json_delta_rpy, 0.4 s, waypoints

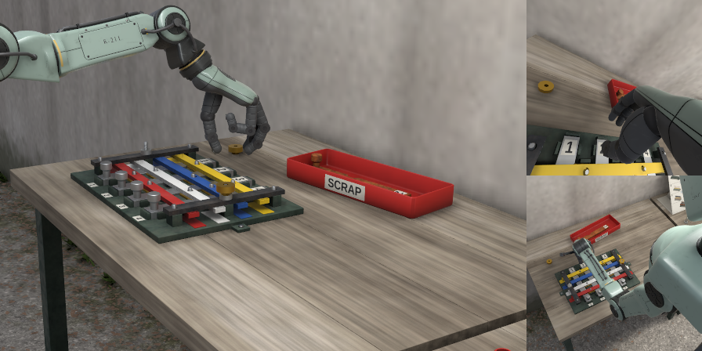R 696 -65 59, 0 -1 -100, 87 -50 0, 42, tips 19 25 148, 31 86 150, 8 87 150, -13 49 80. Base. Camera -262 -1365 501, 59 75 -30, 78 -62 1

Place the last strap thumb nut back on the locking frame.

{"arm": {"position": {"x": 90.3, "y": 109.8, "z": -18.7}, "rotation": {"roll": 0.3, "pitch": -0.2, "yaw": 28.5}, "thumb": {"thumb_x": 0.1, "thumb_y": -0.1, "thumb_z": 0.0}, "index": {"index_x": 0.0, "index_y": -0.2, "index_z": 0.0}, "middle": {"middle_x": 0.0, "middle_y": 0.1, "middle_z": 0.0}, "ring": {"ring_x": 0.0, "ring_y": 0.0, "ring_z": 0.1}}, "base": {"forward": 0.2, "left": 0.0, "turn_left": 0.0}}
